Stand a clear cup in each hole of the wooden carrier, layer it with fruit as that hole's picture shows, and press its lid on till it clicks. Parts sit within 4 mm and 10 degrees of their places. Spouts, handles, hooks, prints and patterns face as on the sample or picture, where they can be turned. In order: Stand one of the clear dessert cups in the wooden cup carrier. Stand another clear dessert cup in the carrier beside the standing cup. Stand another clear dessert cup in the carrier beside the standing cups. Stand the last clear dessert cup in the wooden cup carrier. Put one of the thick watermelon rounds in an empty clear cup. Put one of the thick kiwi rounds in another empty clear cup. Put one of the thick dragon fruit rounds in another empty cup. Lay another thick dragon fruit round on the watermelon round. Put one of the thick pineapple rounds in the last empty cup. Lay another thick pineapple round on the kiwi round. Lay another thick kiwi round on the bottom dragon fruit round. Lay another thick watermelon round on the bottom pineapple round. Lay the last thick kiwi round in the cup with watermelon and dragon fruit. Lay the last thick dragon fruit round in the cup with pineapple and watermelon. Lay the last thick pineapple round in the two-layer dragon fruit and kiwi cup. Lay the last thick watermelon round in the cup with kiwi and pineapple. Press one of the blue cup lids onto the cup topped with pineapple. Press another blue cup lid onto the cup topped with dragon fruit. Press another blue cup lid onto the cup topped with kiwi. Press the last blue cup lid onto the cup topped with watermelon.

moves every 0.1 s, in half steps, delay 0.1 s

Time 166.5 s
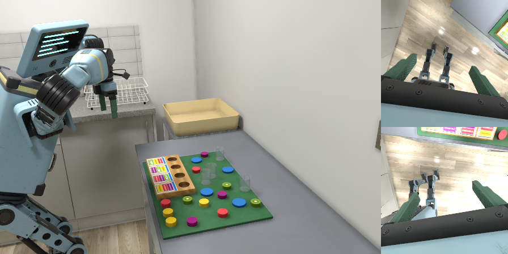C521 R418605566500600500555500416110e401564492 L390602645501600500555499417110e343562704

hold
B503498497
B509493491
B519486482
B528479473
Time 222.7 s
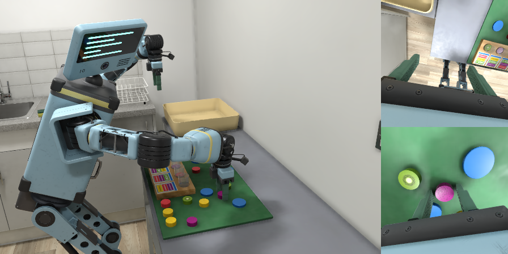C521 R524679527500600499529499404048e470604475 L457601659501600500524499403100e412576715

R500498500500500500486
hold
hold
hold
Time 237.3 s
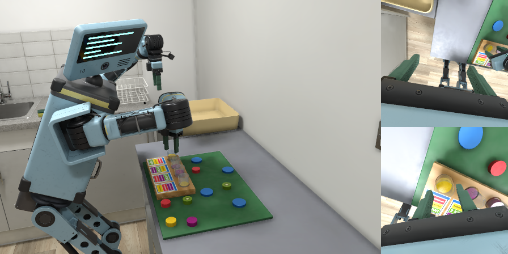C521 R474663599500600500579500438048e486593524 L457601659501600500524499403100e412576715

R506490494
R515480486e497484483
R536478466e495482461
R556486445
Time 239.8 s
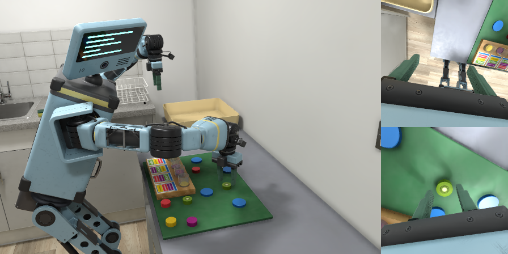C521 R530674543500600499579499438048e478603488 L457601659501600500524499403100e412575715

R499526498
R500518500
R498510501
hold
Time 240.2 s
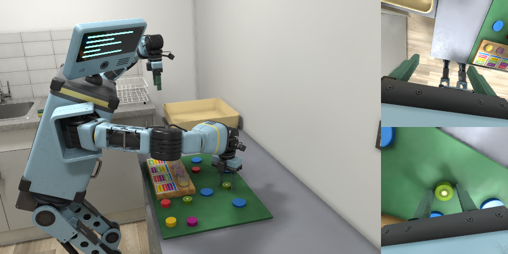C521 R530678542500600499579500438048e478605488 L457601659501600500524499403100e412575715

hold
R500500500500500500485
hold
hold
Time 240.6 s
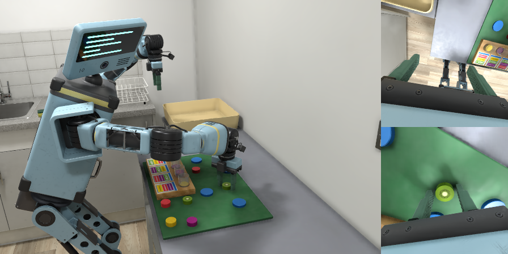C521 R530679542500600499579499438039e478605488 L457601659501600500524499403100e412575715

hold
R500498500
R498486501
R491474508
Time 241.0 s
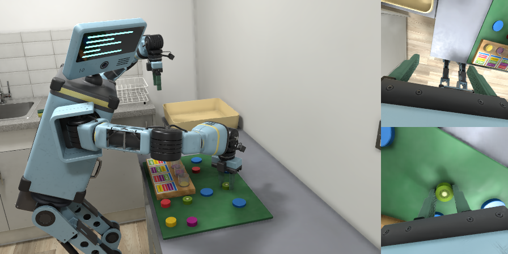C521 R530678542500600499579499438034e478605488 L457602659501600500524499403100e412576715

R470462523e496474493
R447458539
R433460548
R427464554
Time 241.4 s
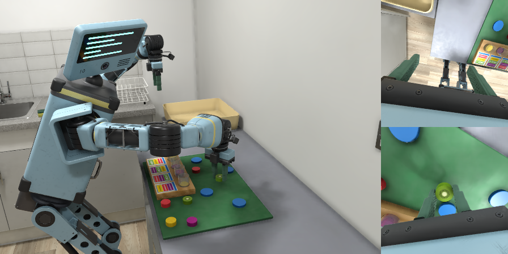C521 R520669550501600499578499438034e477600487 L457601659501600500524499403100e412576715

R422472557
R422474557e505478516
R421476558e507474524
R421478558
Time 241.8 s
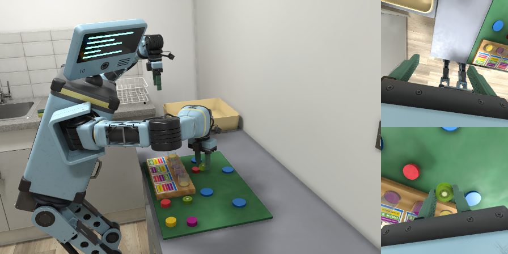C521 R503663562501600499578499438034e478595490 L457601659501600500524499403100e412576715

R421480558
R421484558
R424490556
R428496551
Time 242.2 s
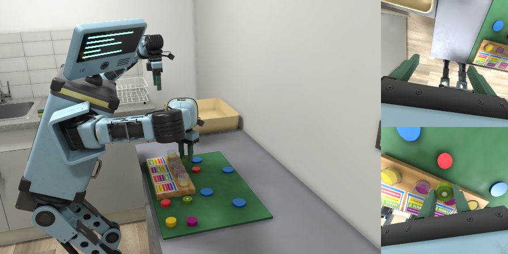C521 R487660575500600500578499438034e481593498 L457602659501600500524500403100e412576715

R449504536
R471512522
R487510510
hold
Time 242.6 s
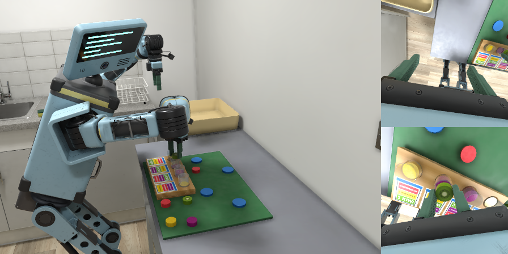C521 R479661580500600500578500438034e483593504 L457602659501600500524499403100e412576715

hold
R499506498e499496503
R499510498500500500514
R500508500
hold
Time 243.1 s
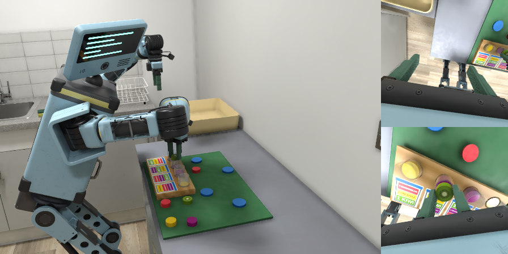C521 R479663580500600500578500438045e483593504 L457602659501600500524499403100e412576715

R500500500
R499498498
R498490489
R498484478500498500500
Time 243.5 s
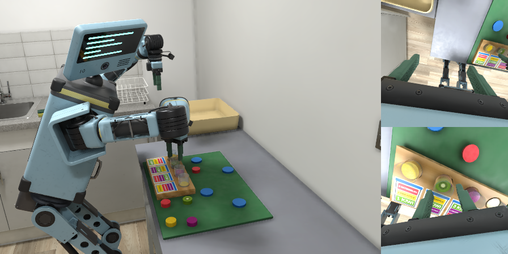C521 R478663580500600500578500438048e483593503 L457601659501600500524499403100e412576715

R495482449500496500500
R491488424500496500500
R489494406500496500500
R490500399500496500500e450506399
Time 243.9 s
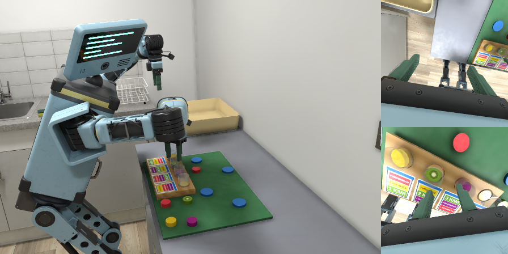C521 R477659567500600500580500440048e477593488 L457602659501600500524499403100e412576715

R490504399500494500500e441510400
R488506400500494500500e433518402
R488510400498496501500e427524407
R490512399498496501500e416528413
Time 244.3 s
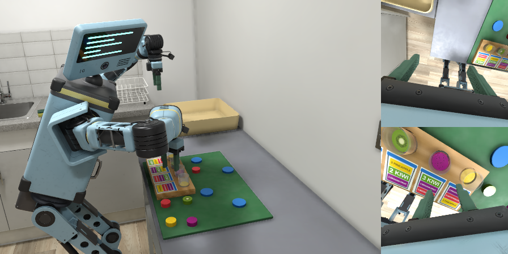C521 R475660545500600500582500443048e462596467 L457602659501600500524499403100e412576715

R488518400500494500500
R490524403500494500500
R490536415498496501500
R493546427498496501500
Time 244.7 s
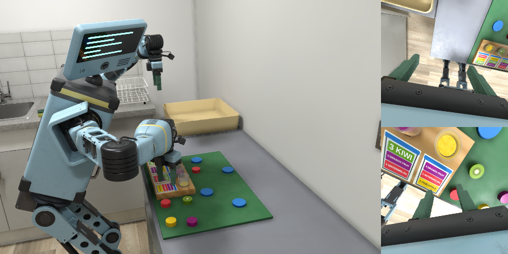C521 R473664524500600500584500446048e442604451 L457601659501600500524499403100e412576715

R496544455499496498500
R498534482499496498500
R500518496
R500506500
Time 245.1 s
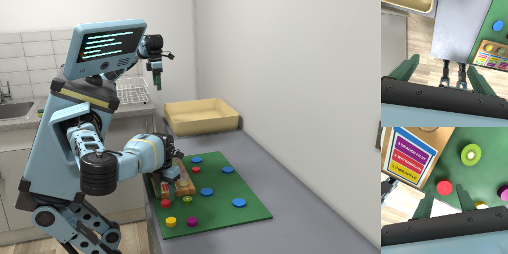C521 R471673516500600500586500449048e436607448 L457601659501600500524499403100e412576715

hold
R500500500
R500502500
R500512500
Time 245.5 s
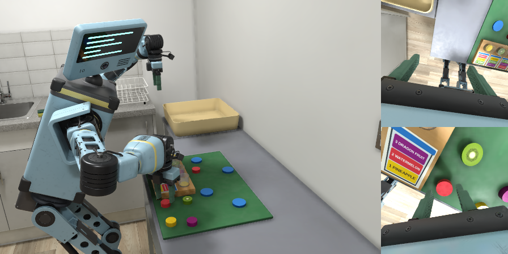C521 R471673516500600500586499449048e436607448 L457601659501600500524499403100e412576715

R500524500
R500526500
R500518500
R500508500
